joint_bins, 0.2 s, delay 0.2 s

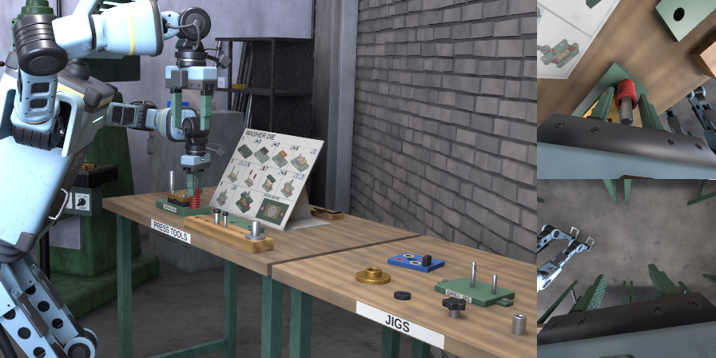R joints 12 125 26 93 124 -97 -30, 429 -455 369, 0 -1 -100, 73 -68 1, 74. L joints 101 64 -82 121 -98 89 -152, 422 300 78, -1 1 -100, -47 -88 0, 43. Torso joints 422. Base. Camera 477 -2015 514, 8 98 -17, 100 -7 2

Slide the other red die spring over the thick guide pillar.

128 128 128 128 128 128 128 171 135 129 134 130 137 137 129 100 128 128 128 128
